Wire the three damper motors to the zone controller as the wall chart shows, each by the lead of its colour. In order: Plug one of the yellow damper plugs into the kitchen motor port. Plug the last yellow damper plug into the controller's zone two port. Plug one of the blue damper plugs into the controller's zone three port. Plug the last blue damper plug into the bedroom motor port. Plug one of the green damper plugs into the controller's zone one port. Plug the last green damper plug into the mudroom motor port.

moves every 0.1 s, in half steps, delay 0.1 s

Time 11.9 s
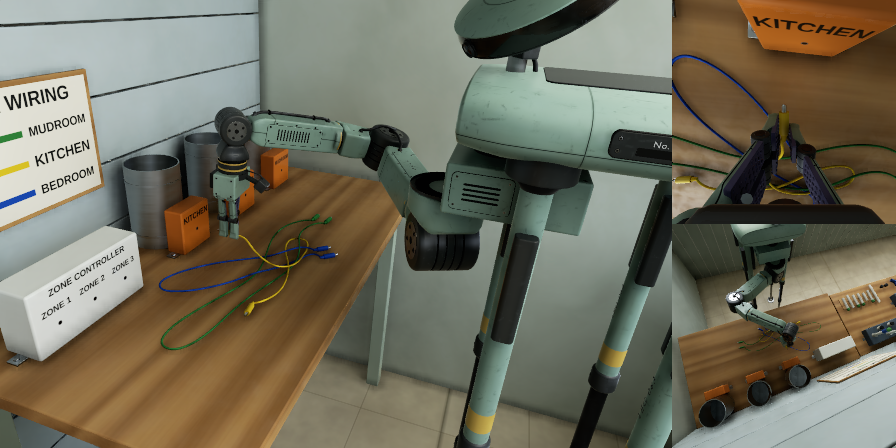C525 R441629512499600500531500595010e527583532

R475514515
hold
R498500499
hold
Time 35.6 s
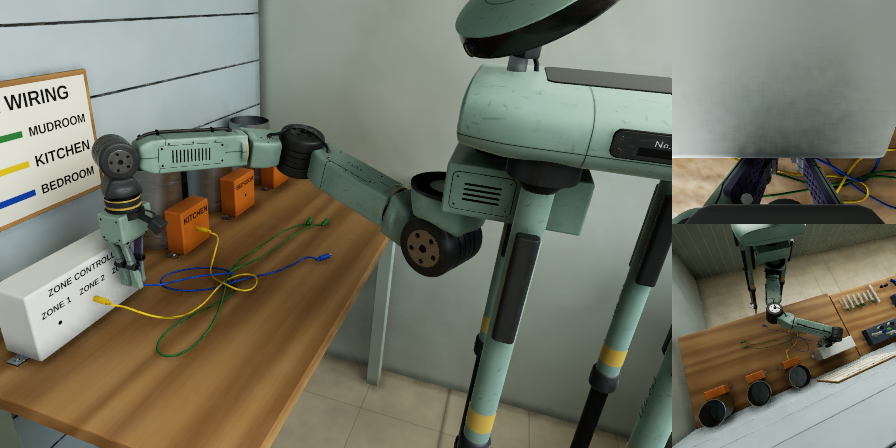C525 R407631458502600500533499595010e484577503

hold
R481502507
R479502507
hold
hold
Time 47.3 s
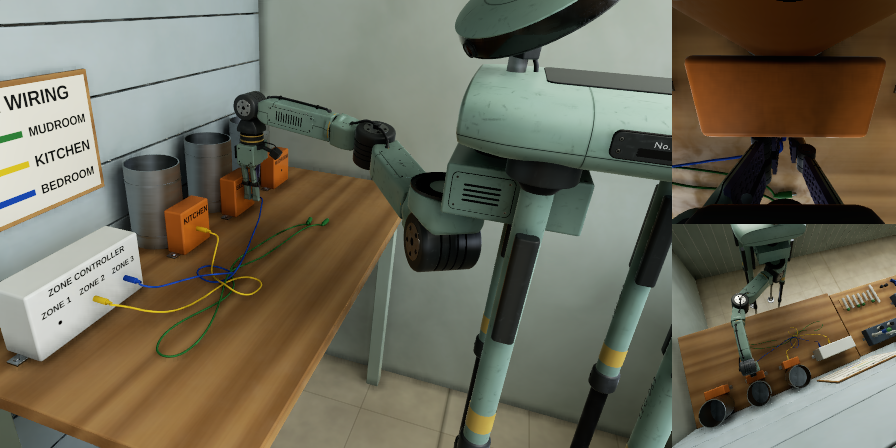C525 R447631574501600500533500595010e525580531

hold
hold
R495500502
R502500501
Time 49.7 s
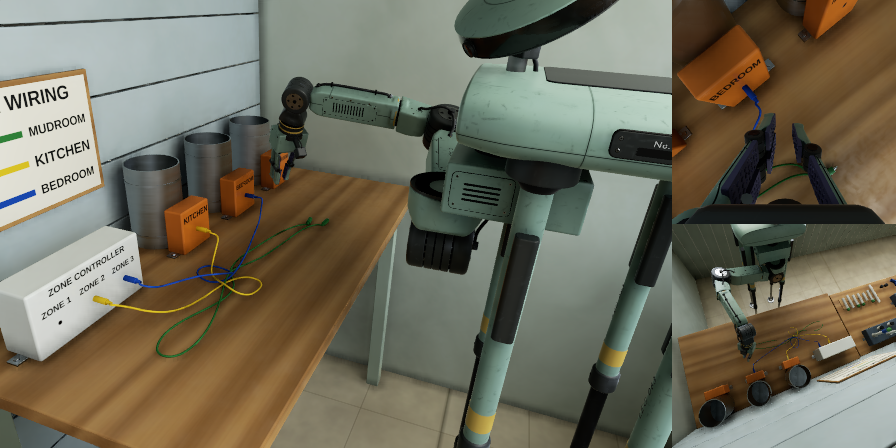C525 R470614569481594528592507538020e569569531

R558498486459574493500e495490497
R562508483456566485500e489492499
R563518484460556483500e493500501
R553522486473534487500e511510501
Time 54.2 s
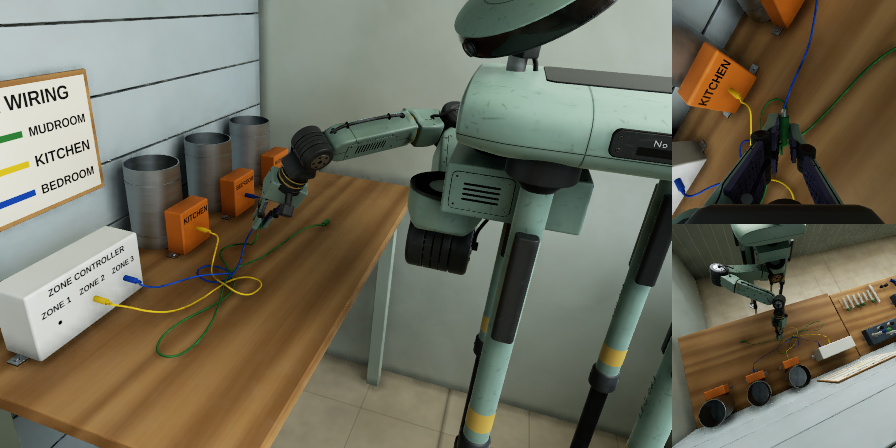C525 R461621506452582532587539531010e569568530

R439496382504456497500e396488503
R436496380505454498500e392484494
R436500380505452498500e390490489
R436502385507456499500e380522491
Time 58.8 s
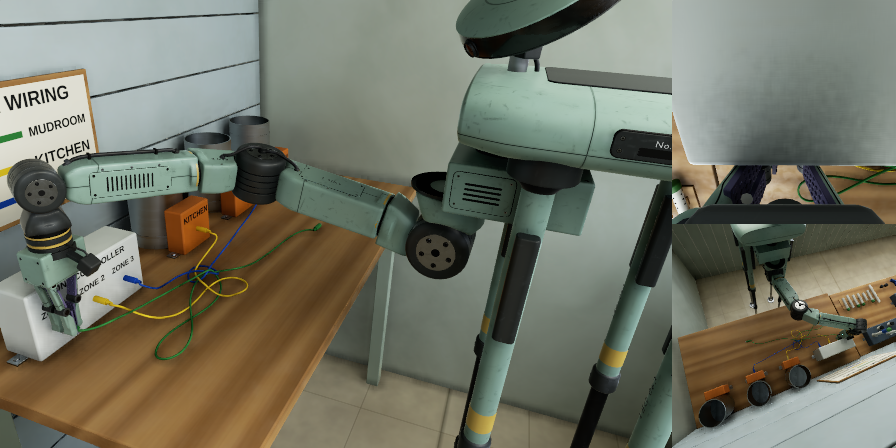C525 R393631421501600500532499595010e467579471

hold
hold
R478500505
R475500506
R474500507
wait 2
R488500503
R500498500499502502510e502488505
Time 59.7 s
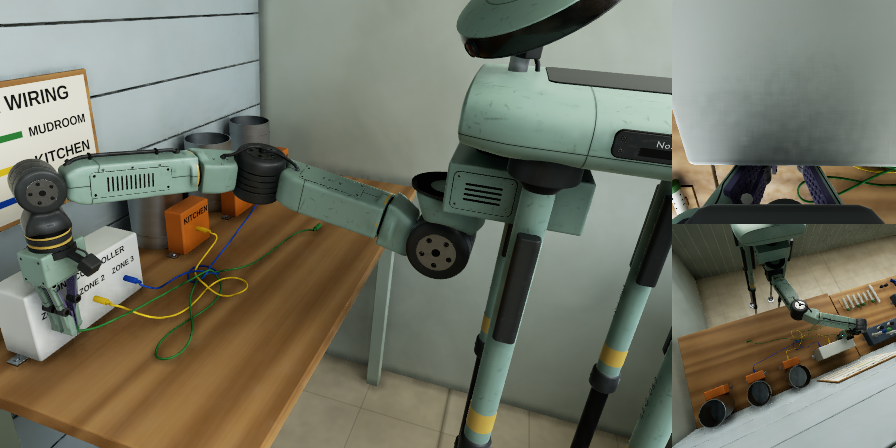C525 R393631421500600501532499595010e467579471

R503498499499502502506
hold
hold
hold
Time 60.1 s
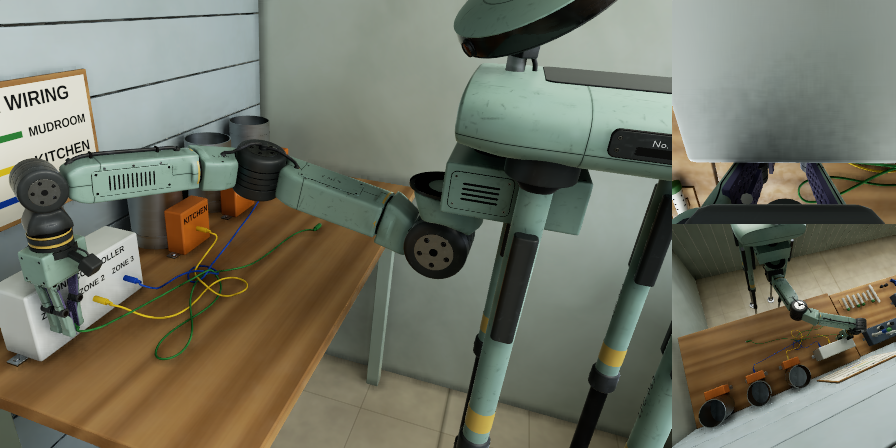C525 R393631421500600500533500595016e467578472

R504502500
R508500497
hold
hold
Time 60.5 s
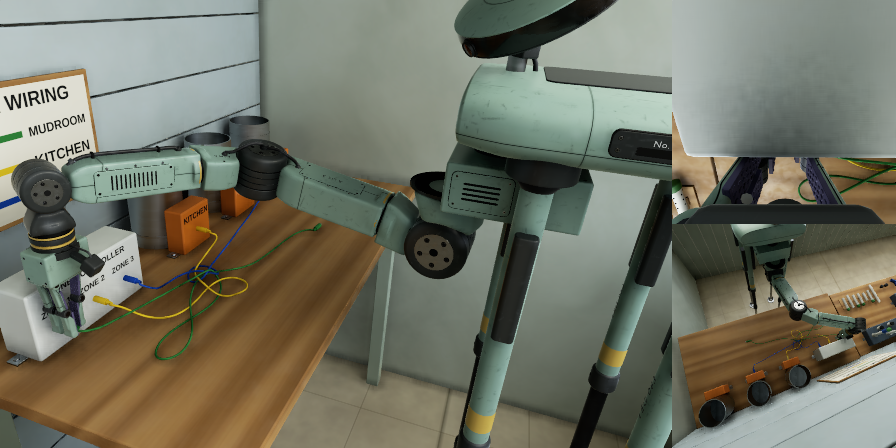C525 R394631421500600500533500594016e468578473

hold
R502500501500500500483
hold
R500500500
hold
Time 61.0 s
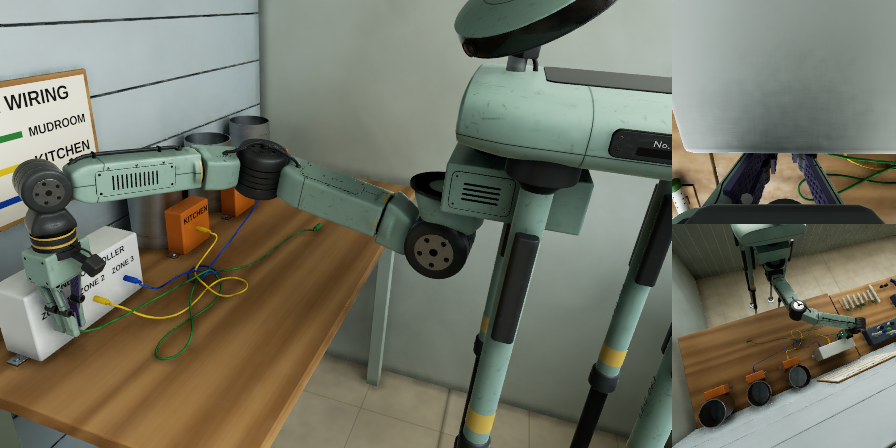C525 R394631421500600500533500595012e468577473

hold
hold
hold
hold
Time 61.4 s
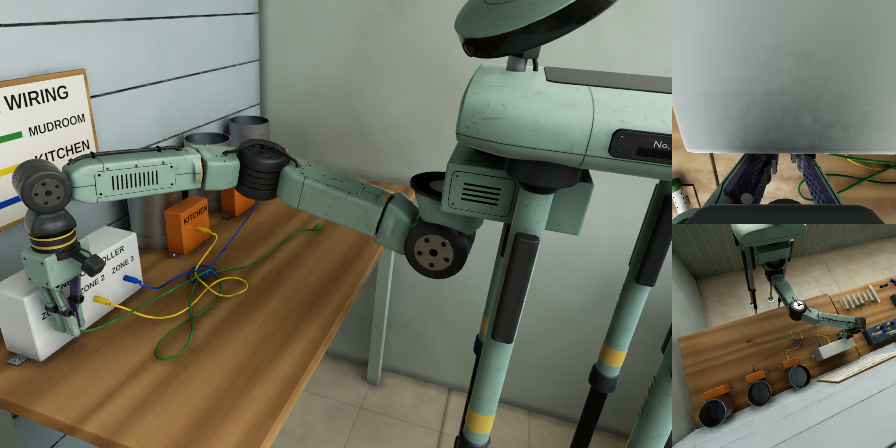C525 R394631421500600500533500595010e468578473

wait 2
R496502500
R491502500
R488502501
R488502503
R488502503499500502500
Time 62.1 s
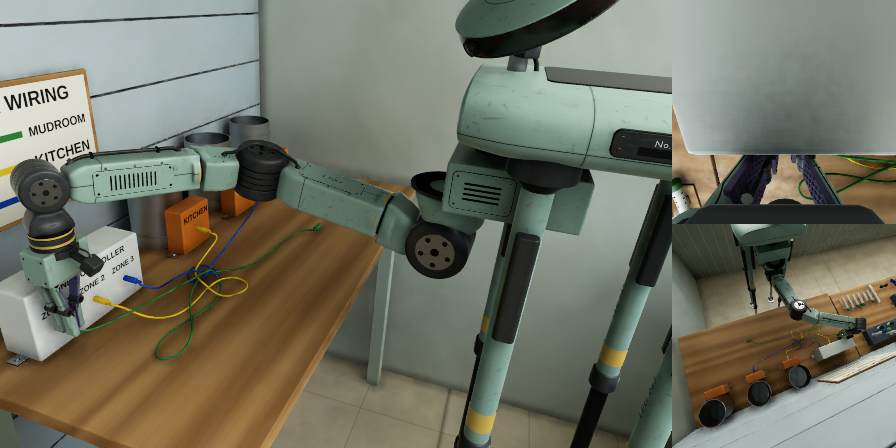C525 R394631420501600500533499594010e467578471

hold
R488504503
hold
hold
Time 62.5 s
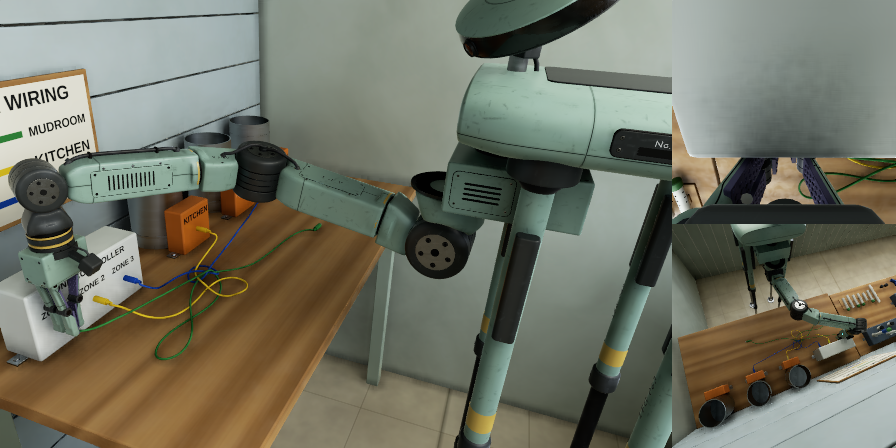C525 R394631420501600500533500594010e467578471

R485504504
R482504505
hold
hold
R493500501
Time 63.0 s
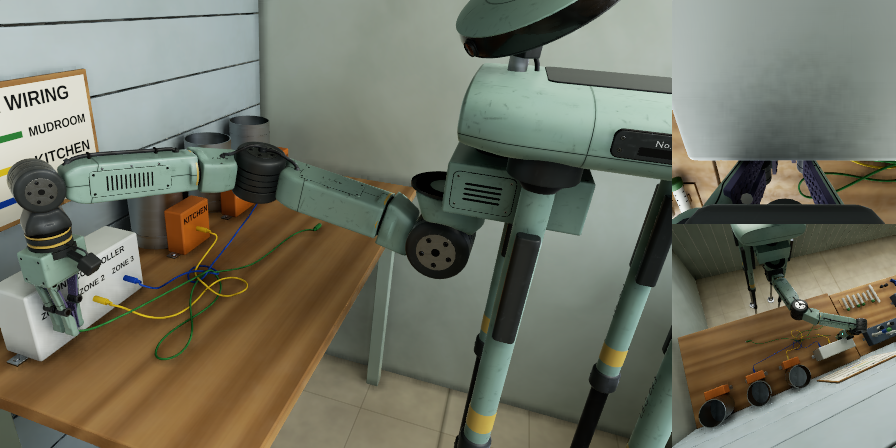C525 R394631421502600500533499594010e467579470

R503498499
R504498500
hold
hold
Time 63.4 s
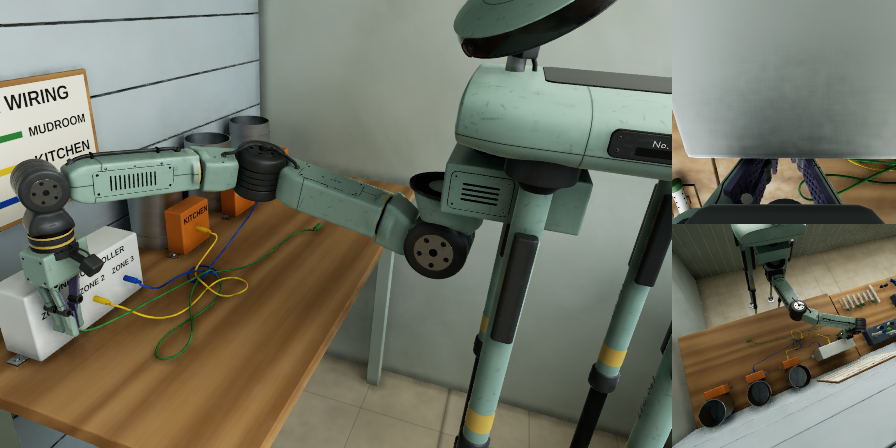C525 R394631421500600500533500594010e467578473

R501498498
R500498500500500500510
hold
R500498500
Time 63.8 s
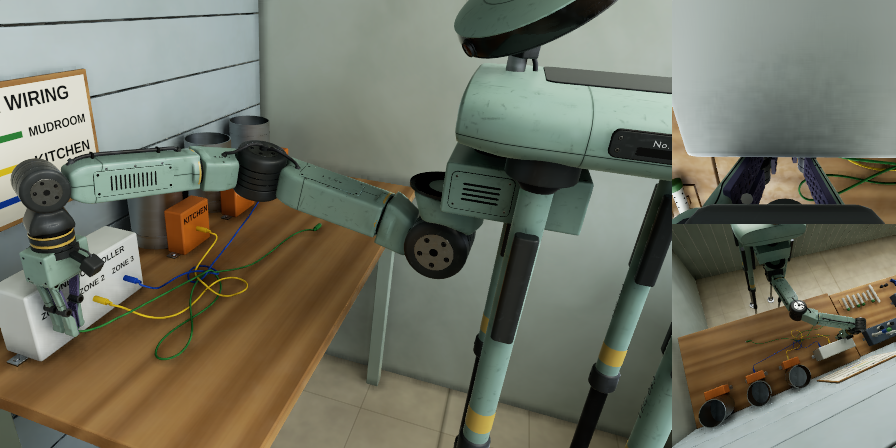C525 R394631421500600500533500594018e467578473

hold
R501496498
R505482498
R514464498
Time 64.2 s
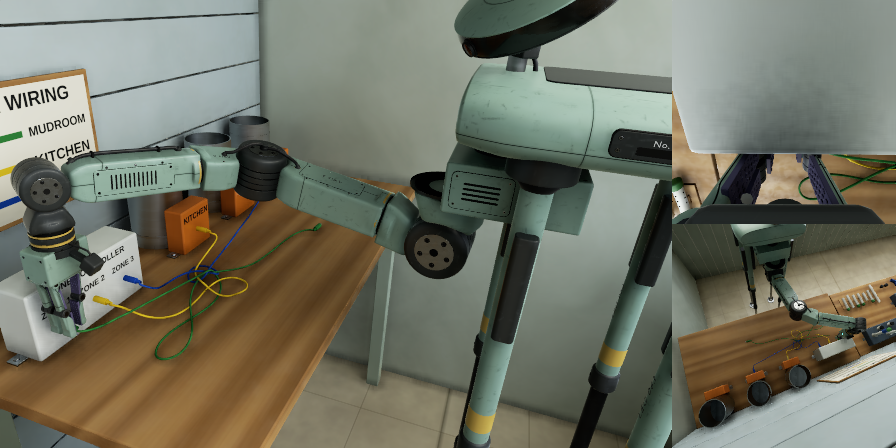C525 R394630420500600500533500594020e467578473

R536452508502502501500e519466529
R558448523505504507500e535454557
R576452554515514520500e557440588
R586458579525524532500e576444605
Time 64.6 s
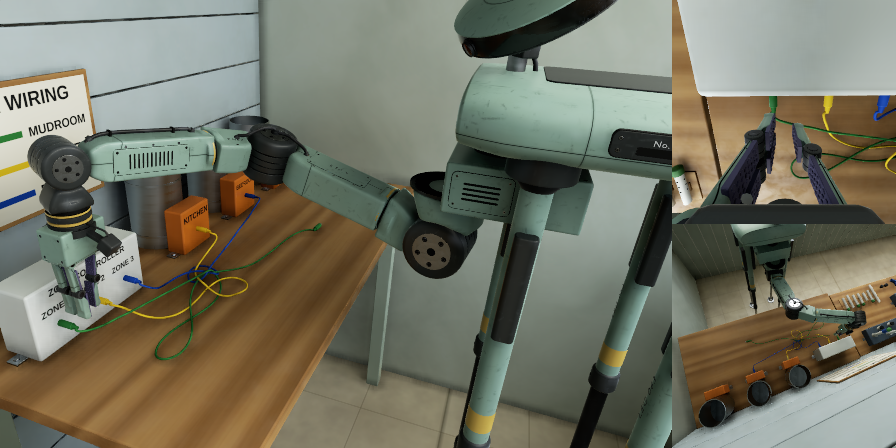C525 R403620424495600503535499594020e471572479

R585466595529536545500e580464605
R583472600530544557500e581478595
R579474603527550564500e590462579
R578474605517554566500e602444565
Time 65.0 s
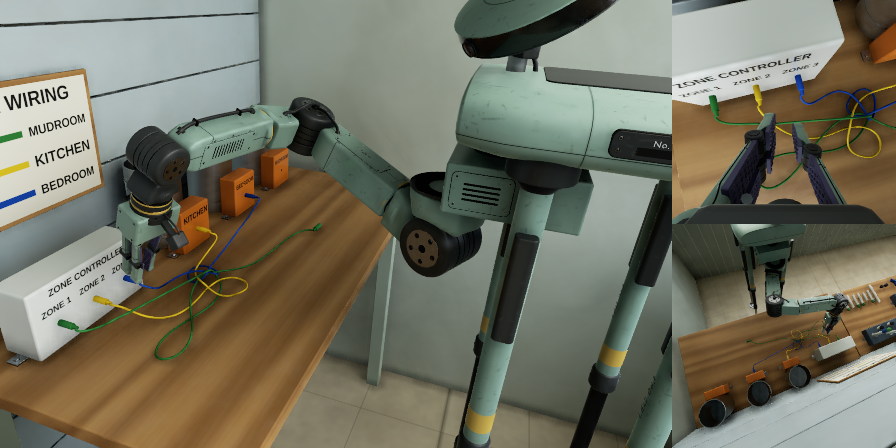C525 R420613443465589528560498580020e488563500

R579476607502556561500e606458565
R584480612487556554500e614486573
R582482611474554541500e620516578
R580482610466552533500e629536578
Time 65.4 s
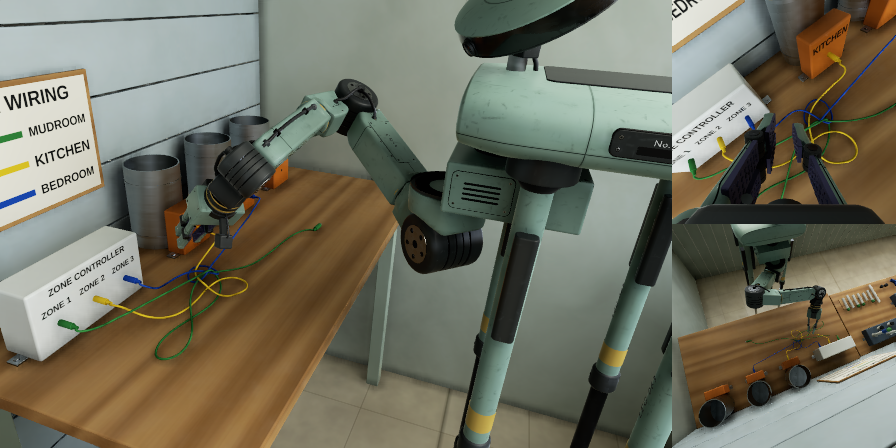C525 R439608468445571545582534547020e517557519

R579482612466550530500e641550575
R581482613466546528500e647558558
R580482610471540524500e654566545
R579482607475534519500e651570528
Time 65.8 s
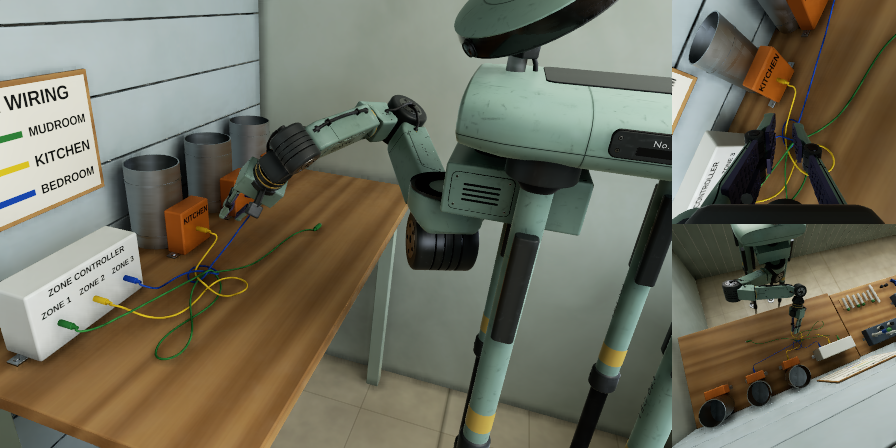C525 R454605488445570545582555513020e540565530

R578480605482526514500e647570513
R573480593489516510500e629564496
R556484572496508505500e600550491
R540488550e568530488
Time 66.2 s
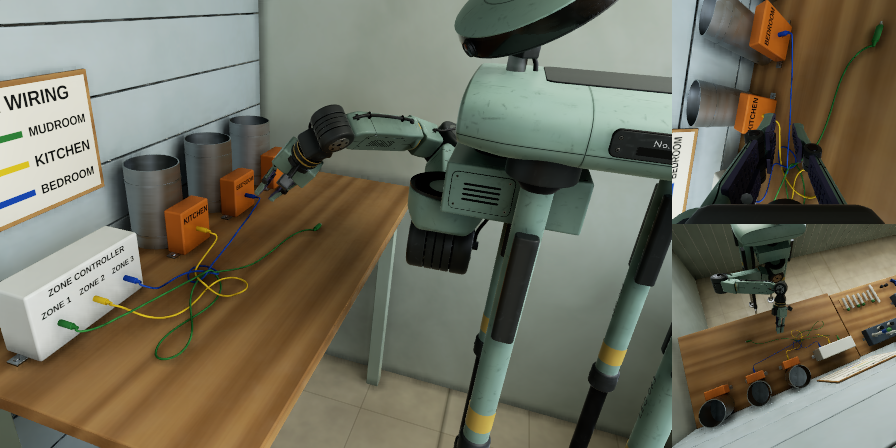C525 R471600510445570545577564493020e574582533

R519494525
R505498507
hold
hold
B500498500
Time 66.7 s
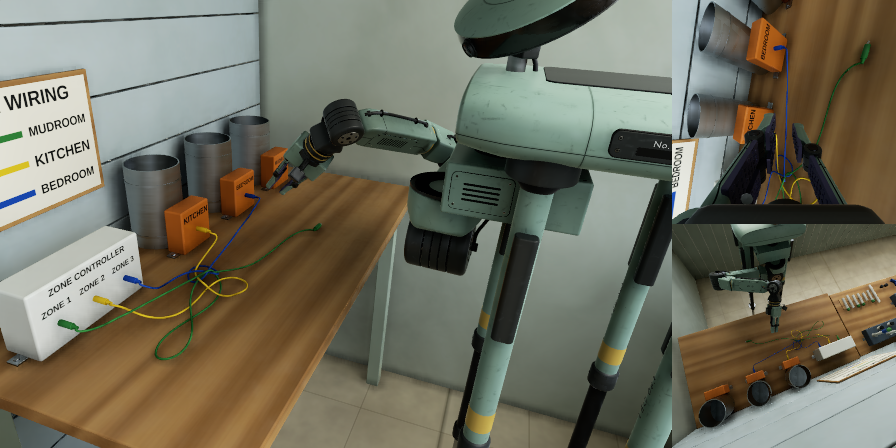C525 R473599513446571546577564493020e579584532

B501494500
B502487500
R501500503 B503480500
B505474499
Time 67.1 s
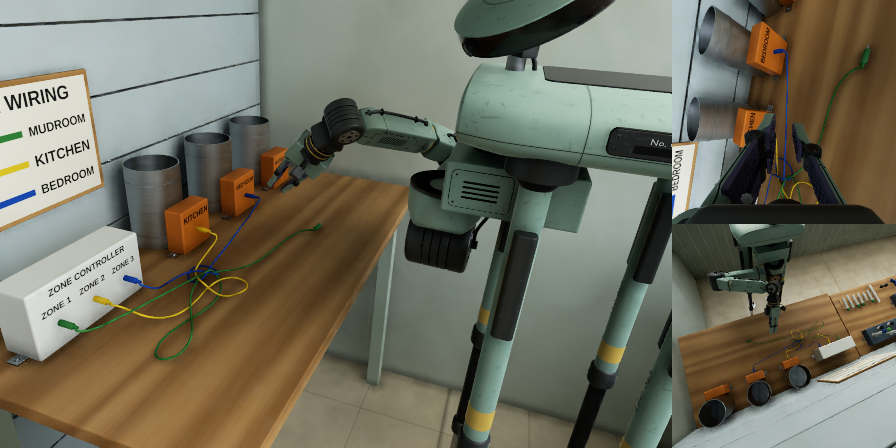C525 R474599516446570546577564493020e579584534

B506469499
B507465500
B507462500
B508459500
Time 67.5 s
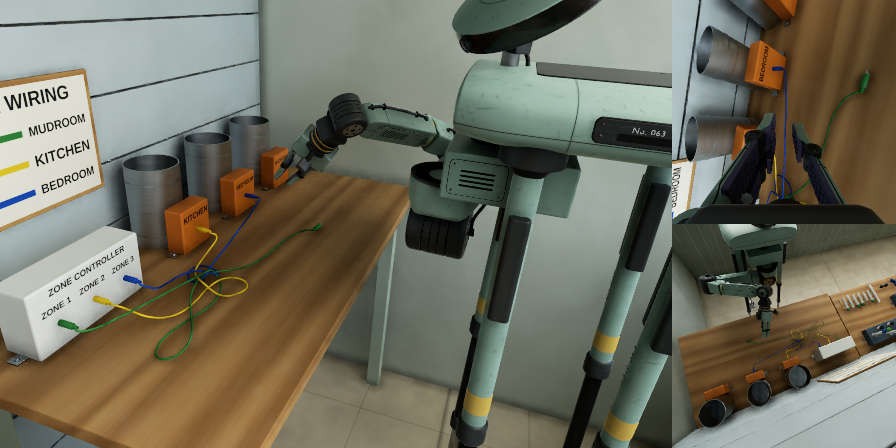C525 R476599530446571546577564493020e581584547

B508458499
B508459499
B508459499
B507462500
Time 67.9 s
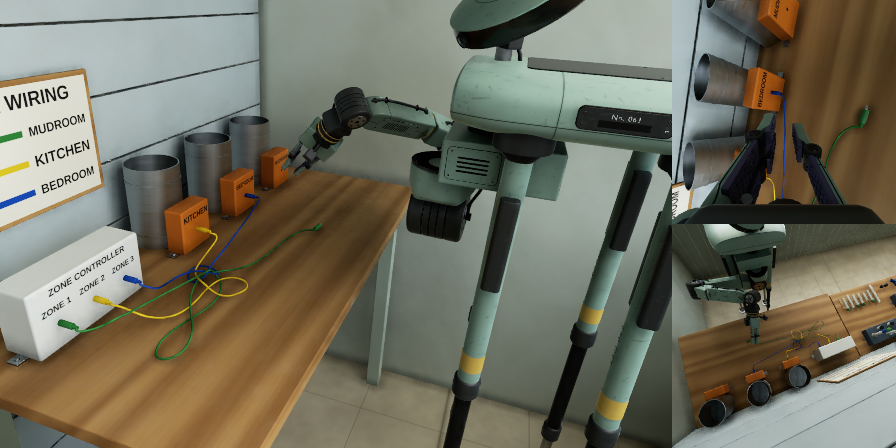C525 R479599548446571546577564493020e584584564

B506466500
B506470500
B505475500
B504481500
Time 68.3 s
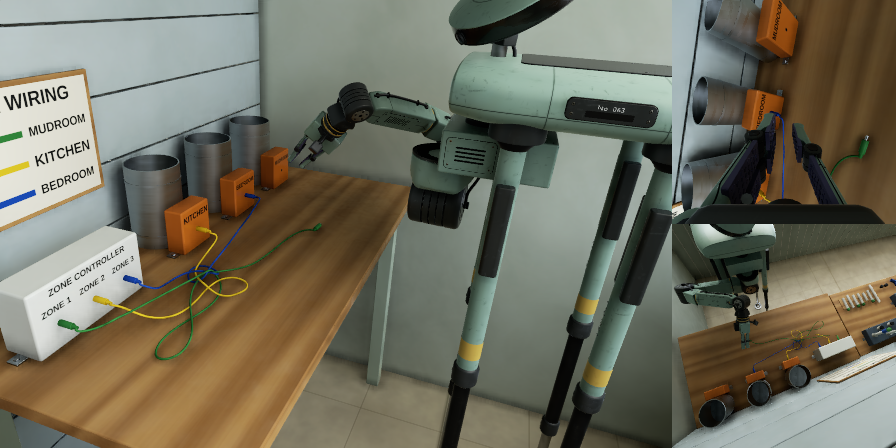C525 R481599562446571546577564493020e586584579

B502488500
hold
hold
hold
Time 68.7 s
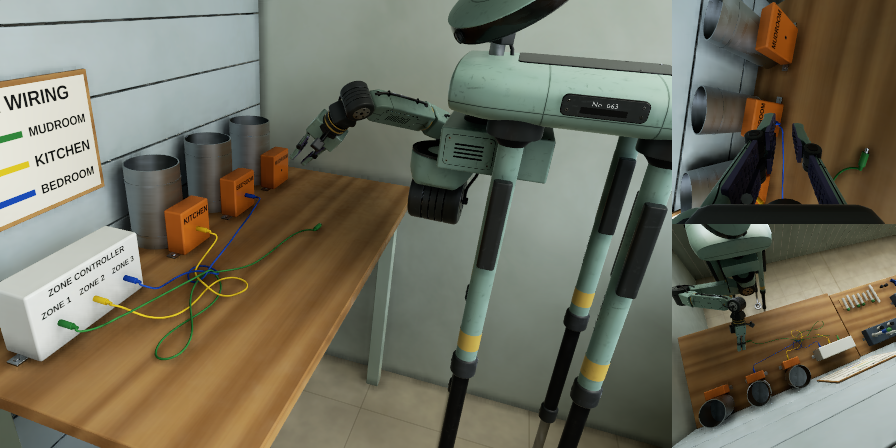C525 R482599567446571546577564492020e587584585

hold
hold
hold
hold
R504520495491502491500
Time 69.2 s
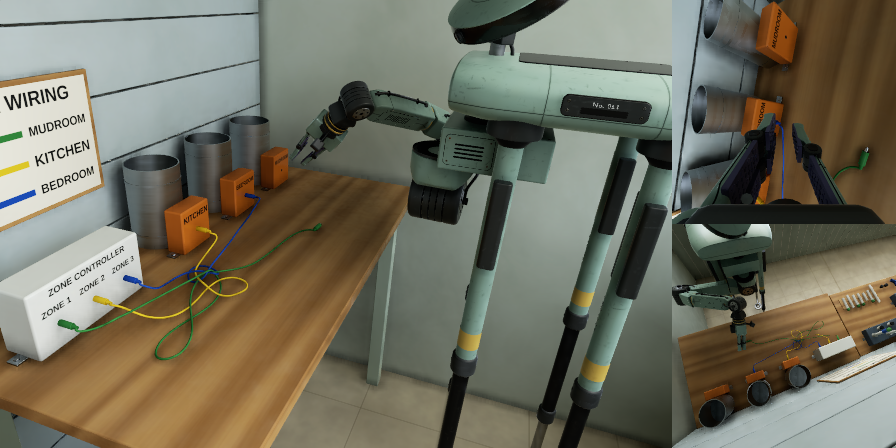C525 R482599566446571546577564493020e587584585

R511538490480504481500
R517546484467506471500
R520544481459508460500e470482508
R523540480457510455500e474450499
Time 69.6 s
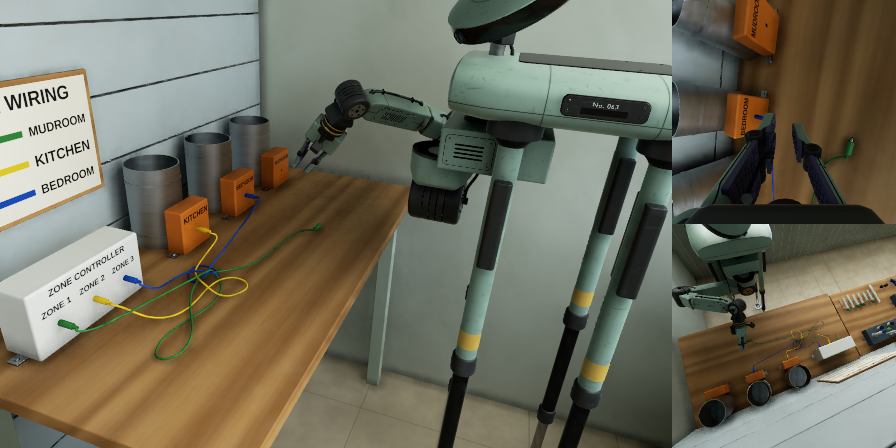C525 R484607564459585534585549480020e582583586

R525534476457510455500e473446496
R529532472459510456500e477448493
R532530471464510460500e480464495
R534528470475506473500e493484497
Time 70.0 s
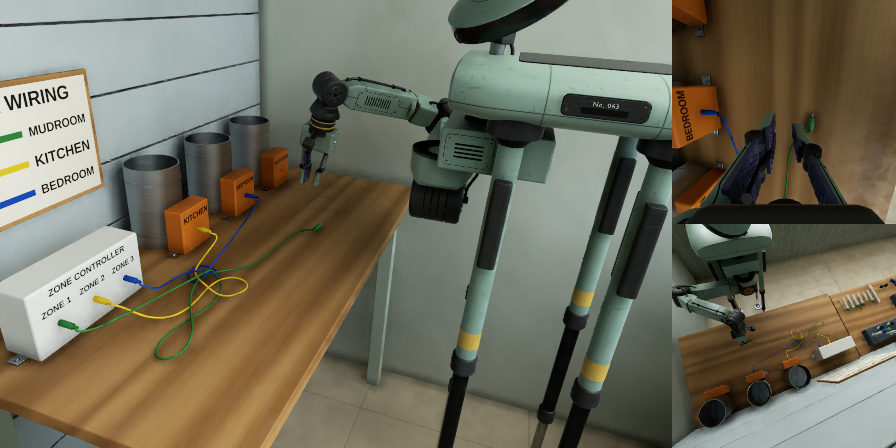C525 R490614559491599508593511465020e577572585

R531522473490502489500
R519516483
R507506495
hold
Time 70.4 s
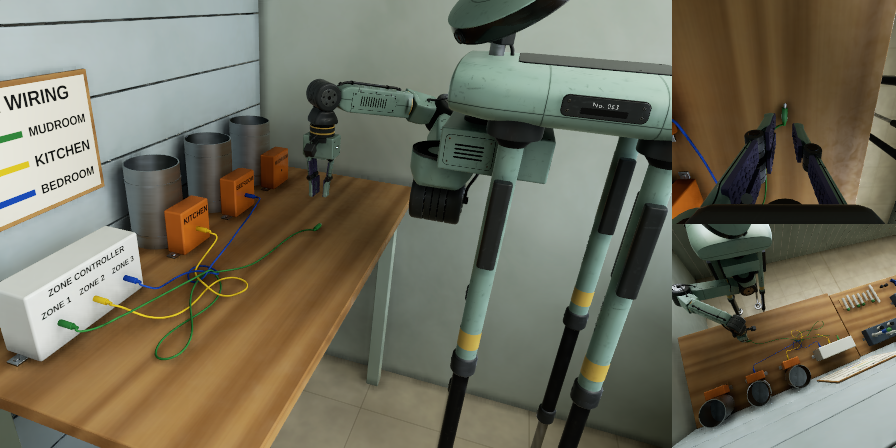C525 R495618554500600501593500462020e578573585

R500500500498500499500
hold
hold
hold
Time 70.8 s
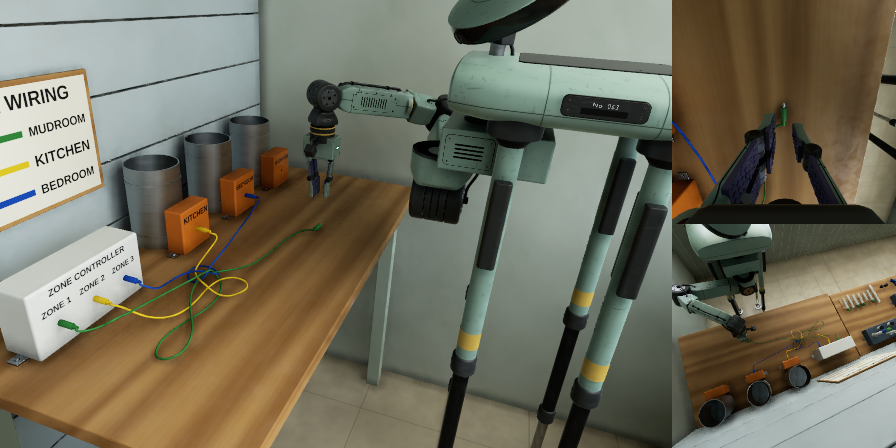C525 R495618554500600500593500462020e578573585

hold
R498500499
hold
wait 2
R495522496500500500518
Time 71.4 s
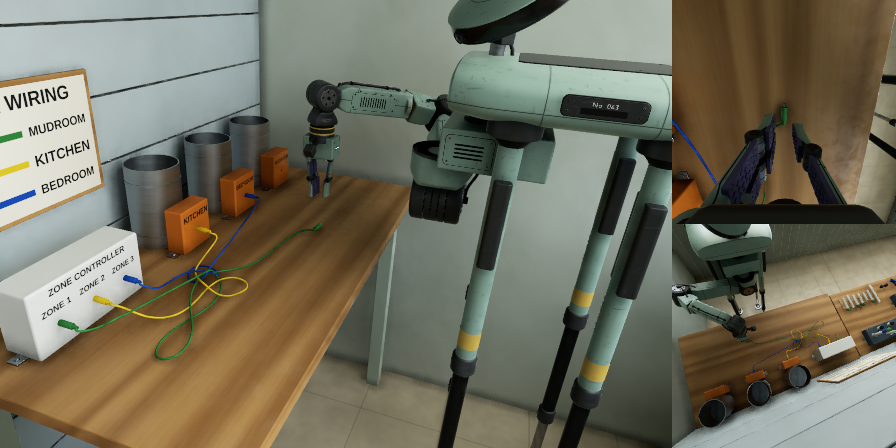C525 R495618554500600500593500462020e578573585

R491546491
R487566489500502500500
R486570489
R488568488e487526509
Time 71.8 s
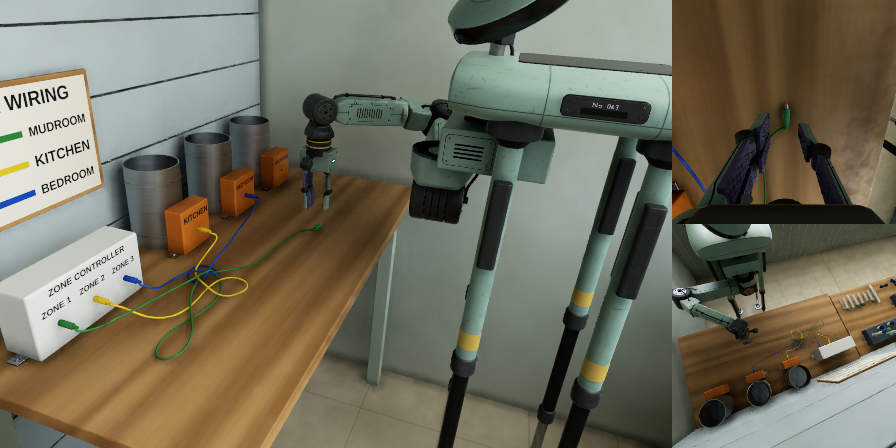C525 R493629553501600500592499462038e576576586

R491558491e490520506
R494544495e496514505
R497534496
R498520499
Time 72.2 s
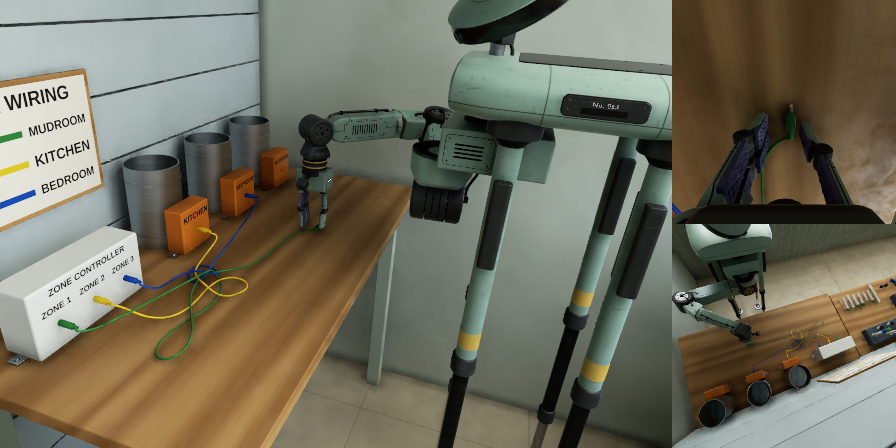C525 R491640551501600500592499462038e573581588

R500512500
hold
hold
R500504500500500500500
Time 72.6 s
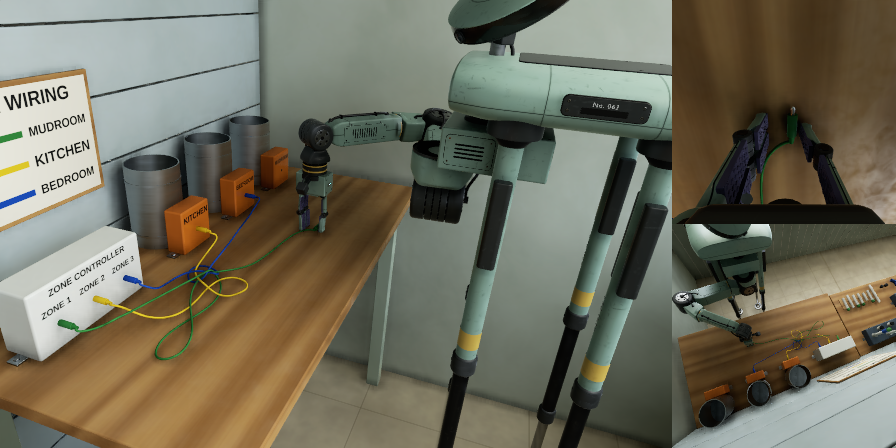C525 R491642551500600500592500462039e573582588

hold
R501504498500500500490
R507504495500500500461
R513504491
R512504493
hold
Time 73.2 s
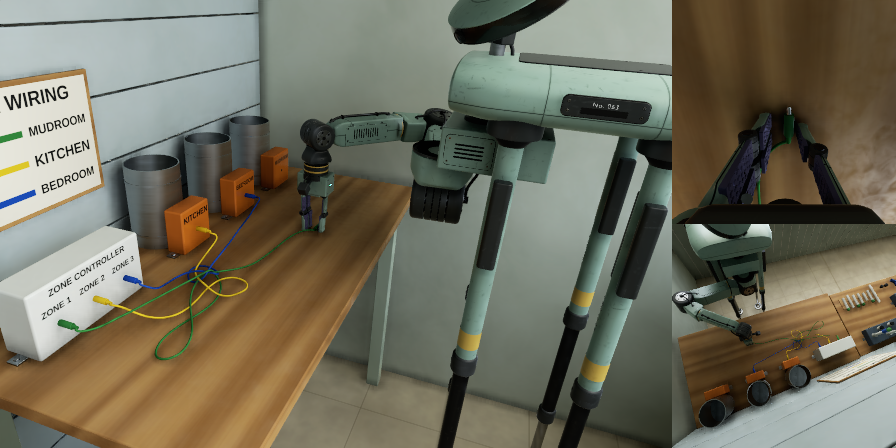C525 R492642550500600500592500462026e574582588

R500502500
hold
hold
hold
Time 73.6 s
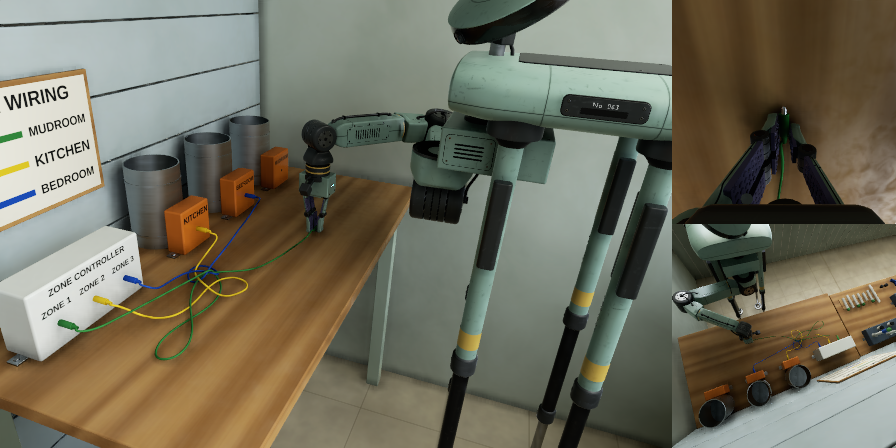C525 R493642550500600500592500462011e575583588

R499472506
R499442520503498504500
R498424550515484514500
R498424581530468526500
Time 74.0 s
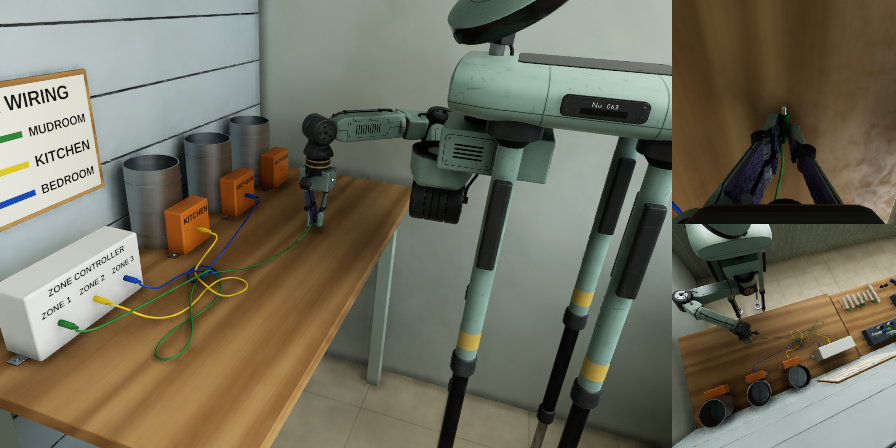C525 R493634553498600502593503463010e578579586

R496440600546452529500e578498478
R494460604558442526500e581510475
R491474607564434515500e572514475
R491484607564432502500e562514477
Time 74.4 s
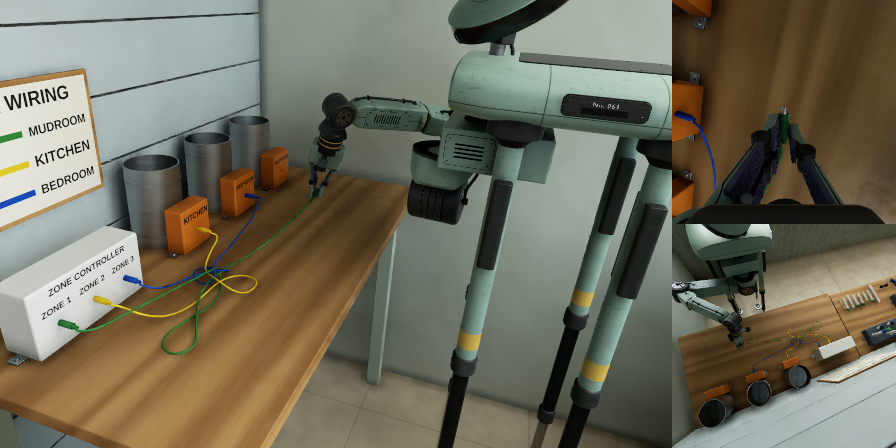C525 R492624570477594525597525496010e591580583

R491494607552430481500e534500485
R488500607538428463500e509486495
R486506602515428452500
R485512599494430444500
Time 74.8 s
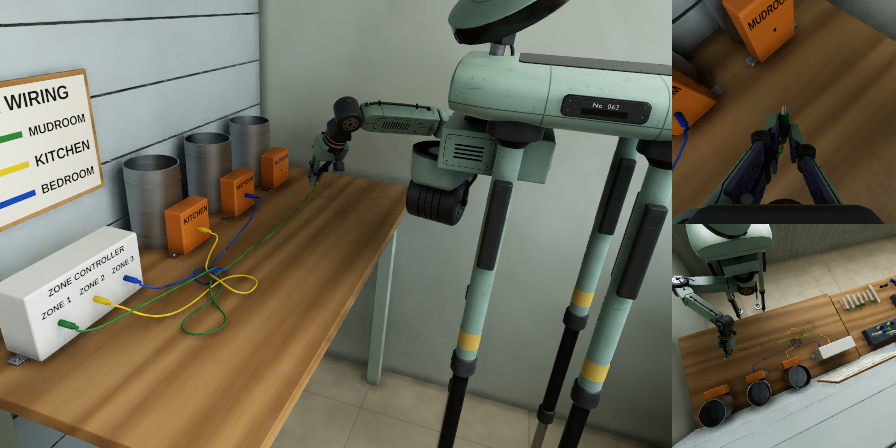C525 R490622592467584543586507551010e598580580

R480516597476434444500
R475520592466440450500
R466524588466450461500
R458530586467460471500
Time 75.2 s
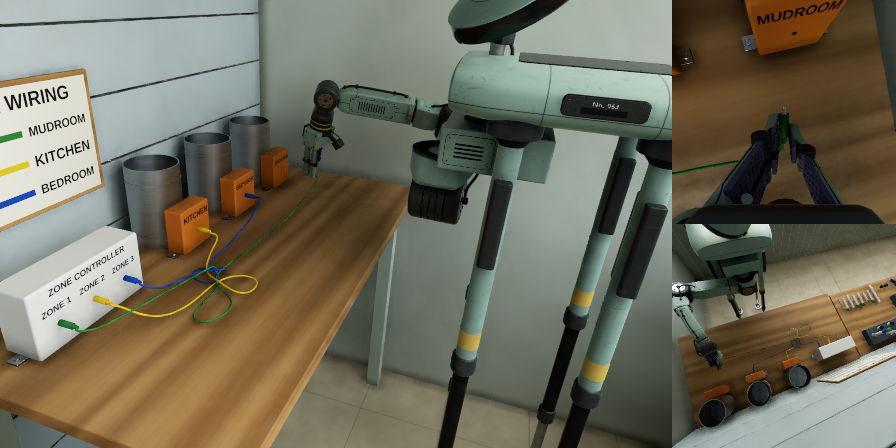C525 R486625613487598518551491585010e582578585

R455530565480476481500
R458526540493490492500e423506503
R472516522e458500500
R489506510e487502500
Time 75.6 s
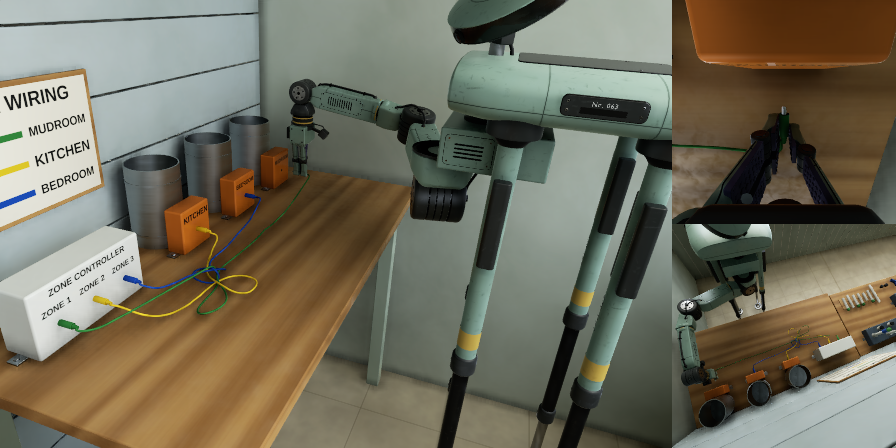C525 R476631627500600499533501594010e556581589

hold
hold
hold
R489500504
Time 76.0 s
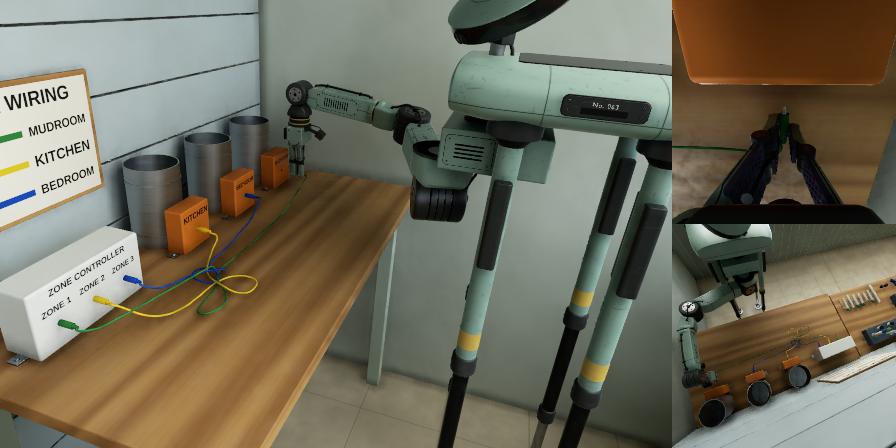C525 R475631628500600500533500594010e556582589

R479500507
R474500507
R476500508
R481500507
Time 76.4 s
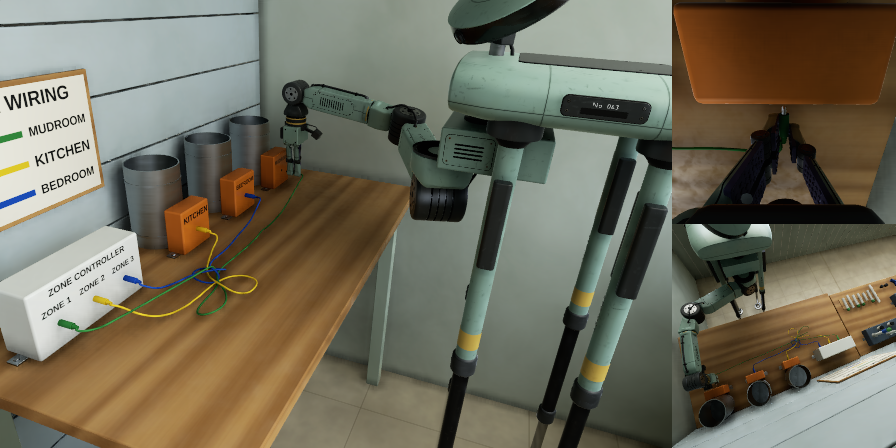C525 R471631629500600500533500594010e550582588

R484500506
R487500505
R487500505
R487500505
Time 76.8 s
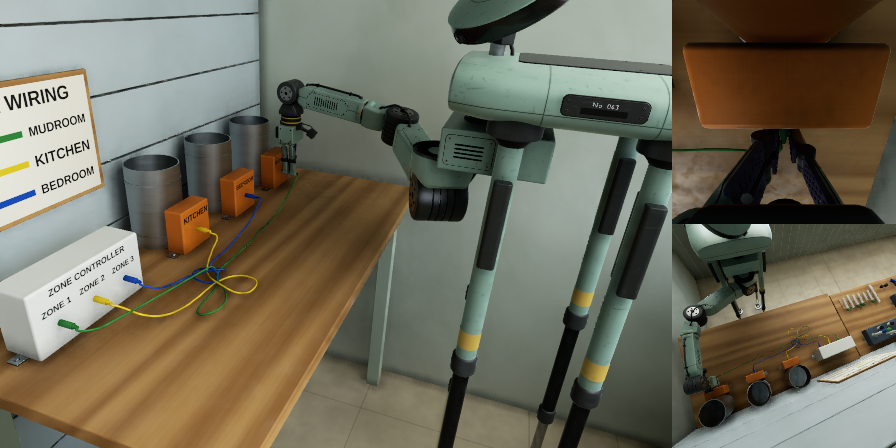C525 R468631630500600500533500594010e546582588

R484502506
R482502505
R482502505
R482502505
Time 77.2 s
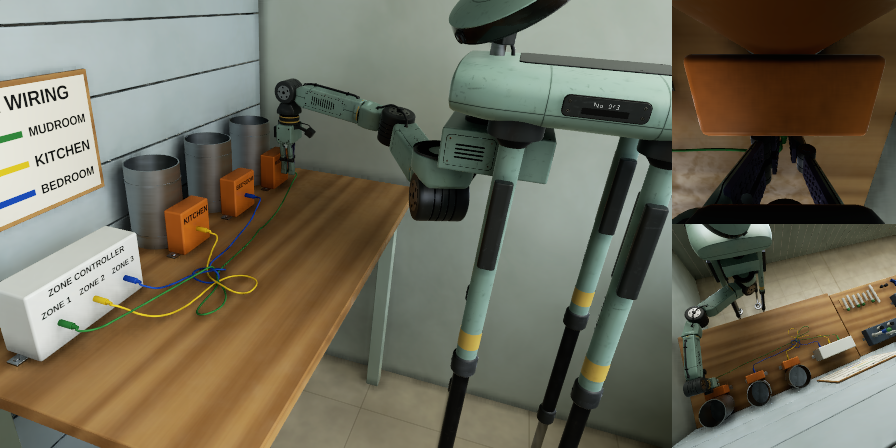C525 R467631631501600499533500594010e544582587

hold
hold
hold
R485502504
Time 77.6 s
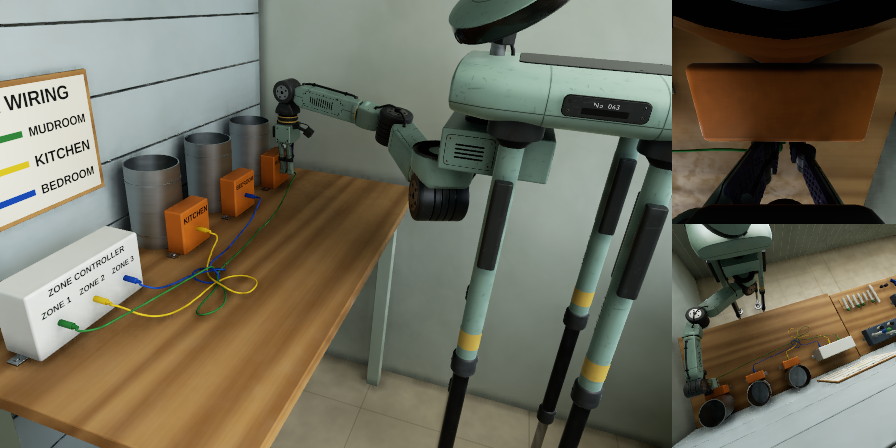C525 R466631631501600499533500594010e543583587

R482502505
hold
hold
R493502501
R501502498
